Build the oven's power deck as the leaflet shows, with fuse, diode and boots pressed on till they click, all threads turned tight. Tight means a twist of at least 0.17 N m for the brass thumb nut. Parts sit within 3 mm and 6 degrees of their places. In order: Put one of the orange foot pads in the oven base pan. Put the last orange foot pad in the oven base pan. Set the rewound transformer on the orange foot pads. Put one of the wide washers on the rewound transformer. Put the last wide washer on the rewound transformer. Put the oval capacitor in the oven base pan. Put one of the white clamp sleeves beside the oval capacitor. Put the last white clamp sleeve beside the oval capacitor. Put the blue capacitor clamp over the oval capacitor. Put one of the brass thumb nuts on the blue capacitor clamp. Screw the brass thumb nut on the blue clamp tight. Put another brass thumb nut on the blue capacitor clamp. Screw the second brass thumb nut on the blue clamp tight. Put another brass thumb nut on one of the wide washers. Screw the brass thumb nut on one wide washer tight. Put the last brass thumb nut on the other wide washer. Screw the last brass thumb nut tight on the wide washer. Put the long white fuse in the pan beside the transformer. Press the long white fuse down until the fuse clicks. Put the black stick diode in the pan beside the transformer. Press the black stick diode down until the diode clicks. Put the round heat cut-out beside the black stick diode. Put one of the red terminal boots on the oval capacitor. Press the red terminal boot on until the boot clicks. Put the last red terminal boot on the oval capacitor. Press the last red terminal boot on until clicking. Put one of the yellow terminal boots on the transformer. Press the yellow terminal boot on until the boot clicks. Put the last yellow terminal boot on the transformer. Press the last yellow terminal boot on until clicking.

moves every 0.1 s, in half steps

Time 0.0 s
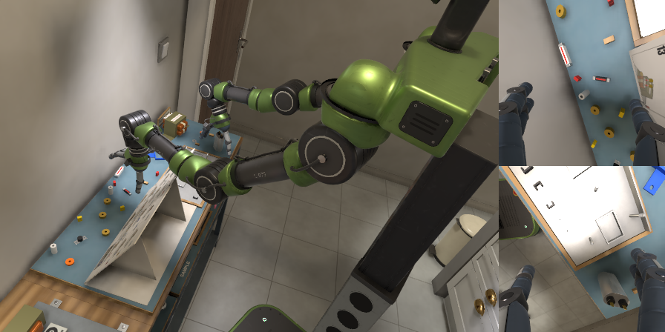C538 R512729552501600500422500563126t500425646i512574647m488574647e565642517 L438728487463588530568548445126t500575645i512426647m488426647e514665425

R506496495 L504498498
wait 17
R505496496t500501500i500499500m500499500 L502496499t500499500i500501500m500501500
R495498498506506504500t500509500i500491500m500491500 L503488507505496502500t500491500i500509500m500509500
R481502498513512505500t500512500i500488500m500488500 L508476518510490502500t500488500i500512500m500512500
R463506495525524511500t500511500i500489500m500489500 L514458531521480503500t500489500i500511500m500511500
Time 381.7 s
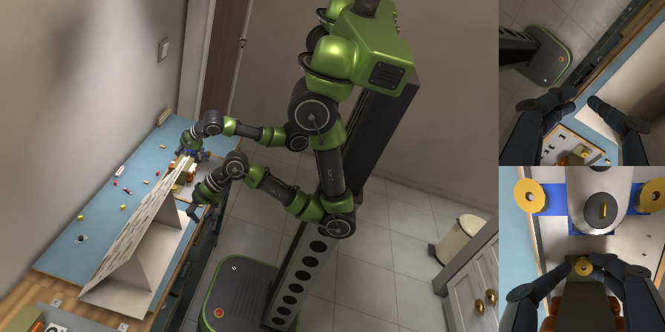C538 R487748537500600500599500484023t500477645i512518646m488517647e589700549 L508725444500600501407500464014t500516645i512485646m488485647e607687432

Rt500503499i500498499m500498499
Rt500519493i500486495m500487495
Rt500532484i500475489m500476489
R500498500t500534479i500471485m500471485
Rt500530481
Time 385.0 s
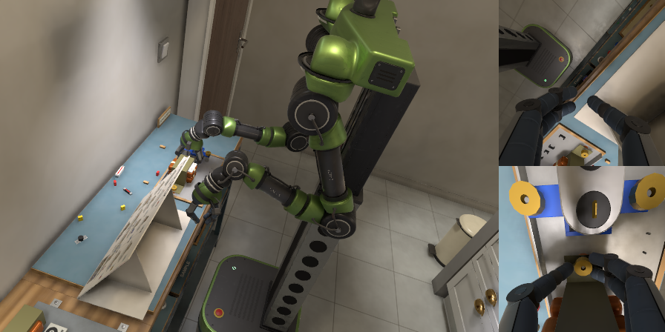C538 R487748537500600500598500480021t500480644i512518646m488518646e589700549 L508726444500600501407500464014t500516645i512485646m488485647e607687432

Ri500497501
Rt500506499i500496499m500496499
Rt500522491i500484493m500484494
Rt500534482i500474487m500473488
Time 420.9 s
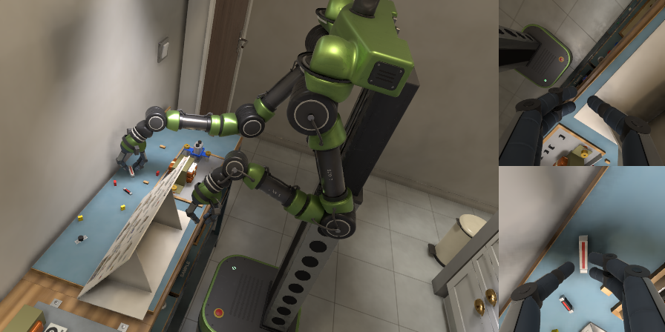C538 R435745515494600505588503548018t500481646i512517647m488517646e538685539 L508726444500600501407500464014t500516645i512485646m488485647e607687432

R502504500502512494500
hold
hold
hold
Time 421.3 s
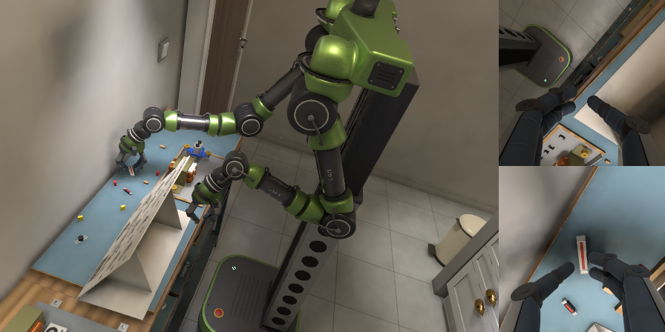C538 R435746515497600506590500543018t500481646i512517647m488517646e537684538 L508726444500600501407500464014t500516645i512485646m488485647e607687432

hold
R504512500
R506522498
R508528498
R506526498
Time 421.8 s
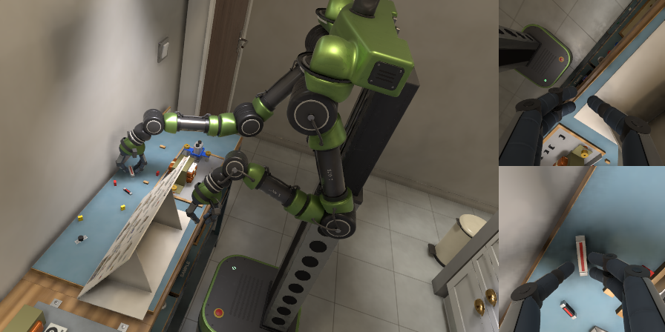C538 R435749515497600506590500543018t500481646i512517647m488517646e537684538 L508726444500600501407500464014t500516645i512485646m488485647e607687432

R504520500
R502514500
R502508502
hold
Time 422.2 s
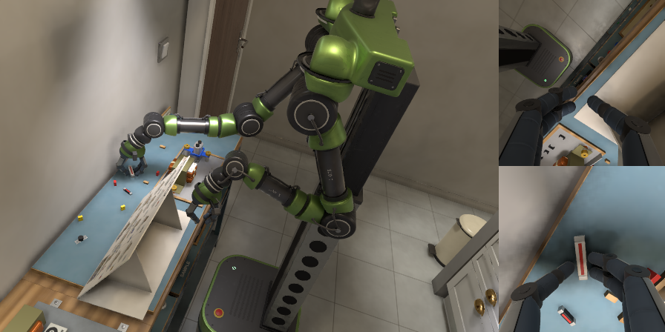C538 R436751515497600506590500543018t500481646i512517647m488517646e537684538 L508726444500600501407500464014t500516645i512485646m488485647e607687432

hold
Rt500505500i500496500m500497500
Ri500495500m500496500
Rt500506500i500495500
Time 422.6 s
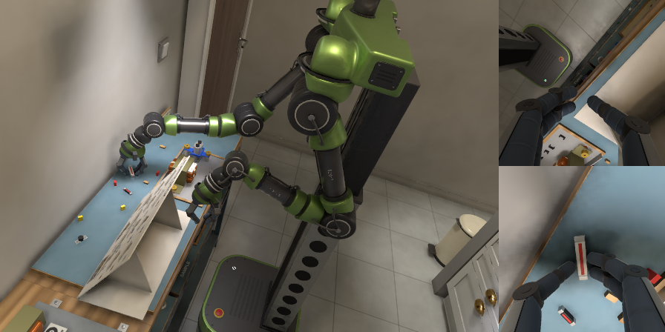C538 R436751515497600506590500543015t500484646i512515647m488517646e537683538 L508726444500600501407500464014t500516645i512485646m488485647e607687432

Rt500506500i500495500m500495500
Rt500503500i500495500
Rt500500499i500500499m500495500
Rt500500499i500500499m500494500
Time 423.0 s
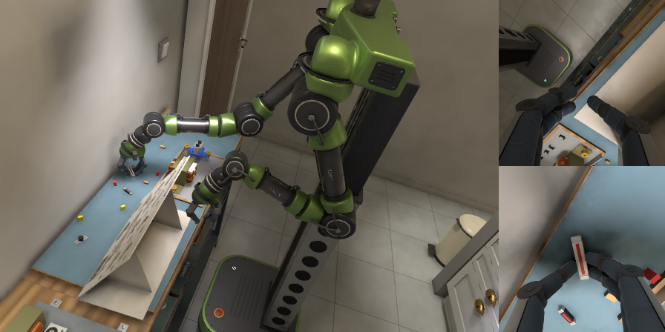C538 R436751515497600506590500543011t500486646i512512647m488515647e537683538 L508726444500600501407500464014t500516645i512485646m488485647e607687432

hold
Rt500507498i500494499m500497499
Rt500511496i500490497m500494497
Rt500515494i500488496m500491496
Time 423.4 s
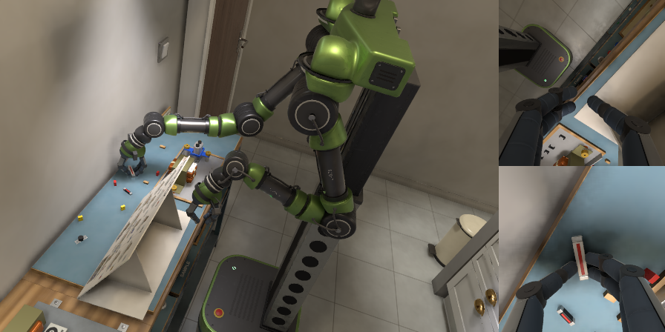C538 R436751515497600506590500543009t500487645i512512647m488514647e537683538 L508726444500600501407500464014t500516645i512485646m488485647e607687432

R502504500m500490496
Rt500512495i500488495m500489496
hold
hold
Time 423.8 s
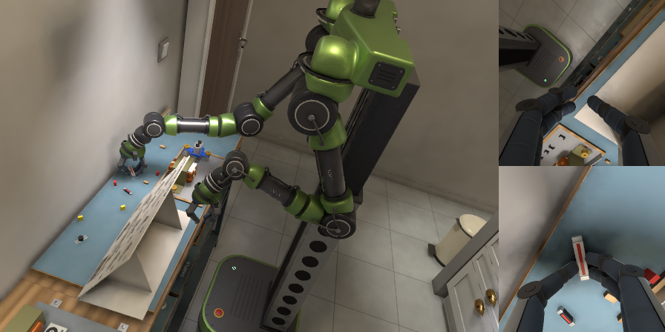C538 R436751515497600506590500543008t500488645i512512647m488514646e537683538 L508726444500600501407500464014t500516645i512485646m488485647e607687432

R502490500500502502500
R502474500500498504500
R504452500500486506500
R506434498500468510500
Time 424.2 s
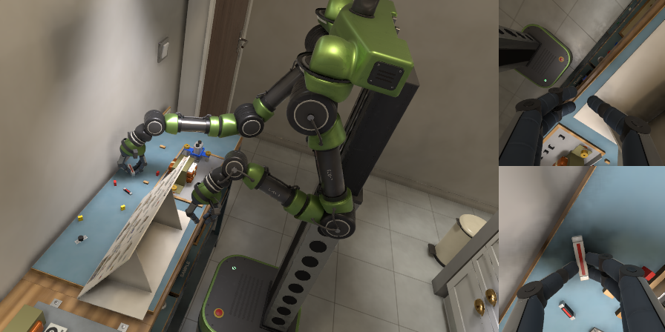C538 R436747515495600506589501546008t500488645i512512647m488514646e538684538 L508726444500600501407500464014t500516645i512485646m488485647e607687432

R512428498500444514500
R518432498502422518500
R522442496506404520500
R528450494510392520500
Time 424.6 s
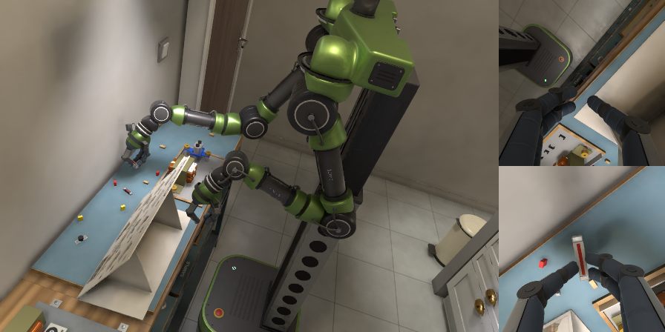C538 R438738514485599504564507577008t500488645i512512647m488514646e542687540 L508725444500600501407500464014t500516645i512485646m488485647e607687432

R530458490516386520500
R534462490520384520500
R538468488522384520500
R542470488524384520500
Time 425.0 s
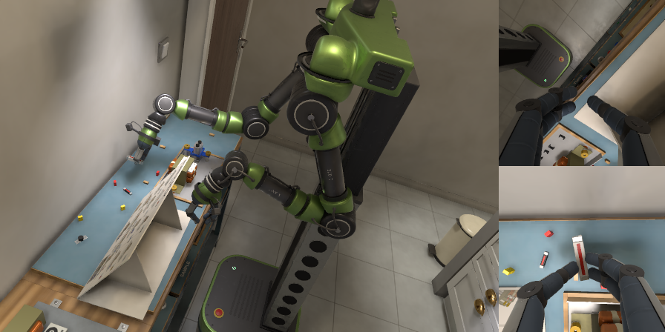C538 R443732513473596501508501600008t500488645i512512647m488514646e544689542 L508726444500600501407500464014t500516645i512485646m488485647e607687432

R546474488528384518500
R548476488532384516500
R552478486534386514500
R554478486538388516500
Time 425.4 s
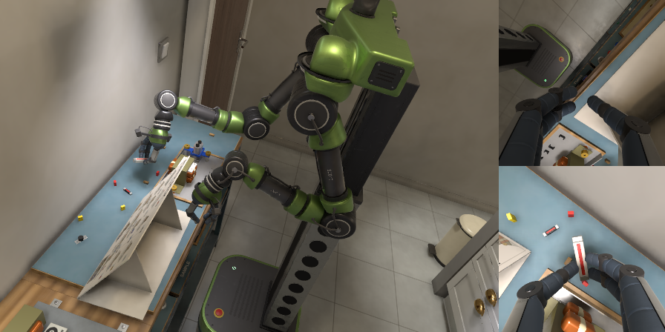C538 R450728511464593497450483585008t500488645i512512647m488514646e545689542 L508726444500600501407500464014t500516645i512485646m488485647e607687432

R558482486538392526500
R562484486540398540500
R564486486540402548500
R564486488542404552500
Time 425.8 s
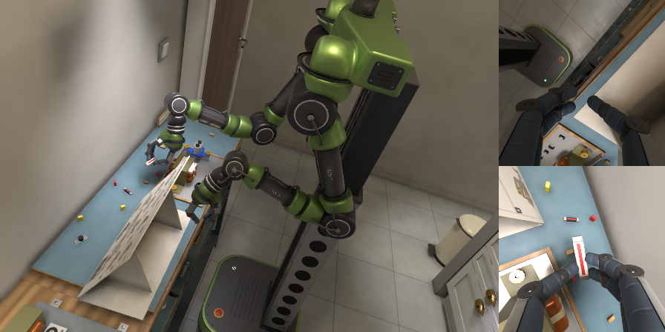C538 R458726508448585493421456542008t500488645i512512647m488514646e552692540 L508726444500600501407500464014t500516645i512485646m488485647e607687432

R562488490548404548500
R560490490554402544500
R556492490558402536500
R556492488564402530500
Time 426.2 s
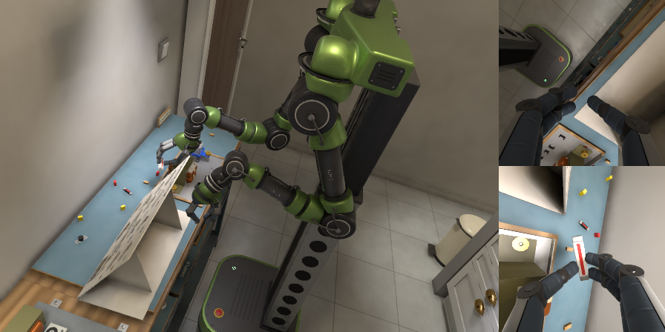C538 R466724507436575485425435493008t500488645i512512647m488514646e566697541 L508726444500600501407500464014t500516645i512485646m488485647e607687432

R554492488566402522500
R554492488570404514500
R554494490572404506500
R554494490574406498500
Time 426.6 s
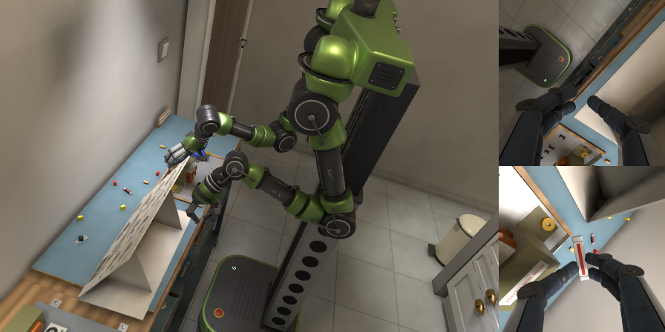C538 R475723505439576479454444431008t500488645i512512647m488514646e573698542 L508726444500600501407500464014t500516645i512485646m488485647e607687432

R554496490574406490500
R556496488574408484500
R558500488572408474500
R560502486568408468500
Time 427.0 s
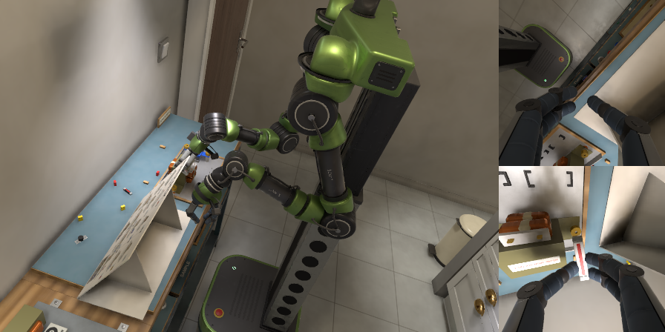C538 R483723503456588484494479402008t500488645i512512647m488514646e575698540 L508726444500600501407500464014t500516645i512485646m488485647e607687432

R558506486562406464500
R558508488556402464500
R556514490548398468500
R554520492540392474500i500487495m500490497
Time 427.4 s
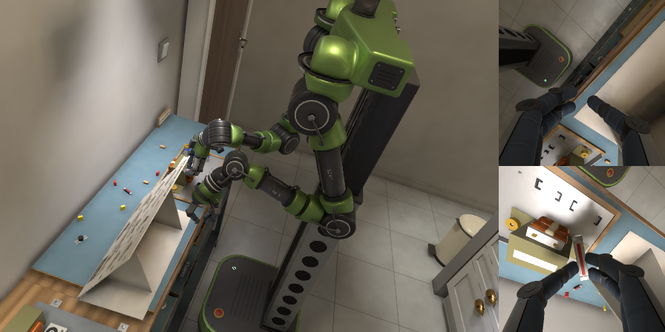C538 R492725501478598495543505410008t500488645i512512647m488514646e575698539 L508726444500600501407500464014t500516645i512485646m488485647e607687432

R550528492532388476500
R546538494528388476500
R538554494524392476500
R532570494520402474500
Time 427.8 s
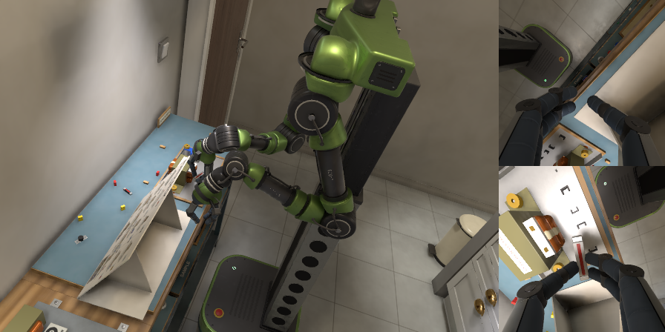C538 R499730500491600501582508444008t500488645i512512647m488514647e581699543 L508725444500600501407500464014t500516645i512485646m488485647e607687432

R522586496514426478500
R514590498510452482500
R508578500
R506560502
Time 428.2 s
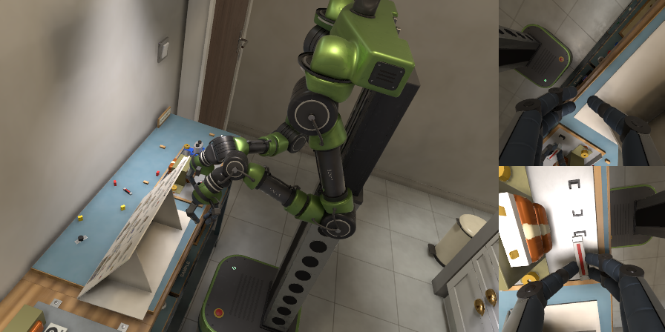C538 R501744500501600507597501475008t500488645i512512647m488514647e584700545 L508726444500600501407500464014t500516645i512485646m488485647e607687432

hold
R502518500
R502506500
hold
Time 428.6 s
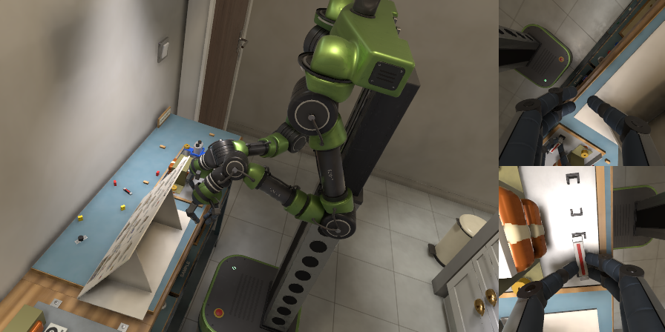C538 R502748500502600507597500475008t500488645i512512647m488514647e584700546 L508726444500600501407500464014t500516645i512485646m488485647e607687432

hold
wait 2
R500498500496506508500
R498500500494514514500
R500502500494514514500
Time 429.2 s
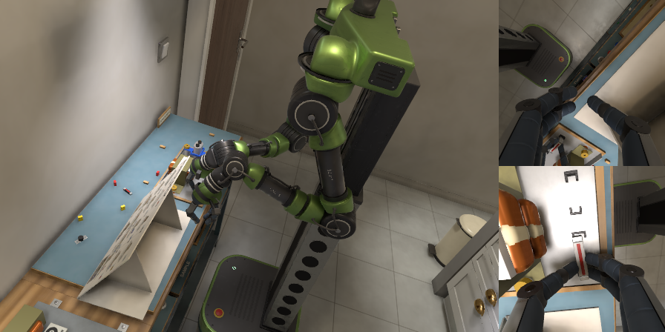C538 R501748499498600505596504471008t500488645i512512647m488514647e585700546 L508726444500600501407500464014t500516645i512485646m488485647e607687432

R500504500t500511496i500487494m500490496
R504504502
R506504504
R508504506502500498500
